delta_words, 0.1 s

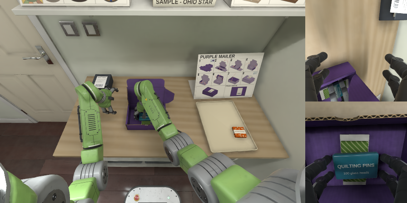R -41 733 437, 0 100 0, -100 0 0, 93, tips 18 -54 147, 18 54 146, -18 54 147, -18 -54 146. L -229 625 471, 10 87 49, 5 -50 87, 110, tips 18 63 147, 18 -63 146, -18 -63 146, -18 64 146. Base. Head 0 53. Camera 762, 0 80 60, 100 0 0

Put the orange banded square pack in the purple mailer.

R up 11 open 1t500500500i500500500m500500500r500499500 L right 0 open 1t500501499i500500500m500500500r500500500
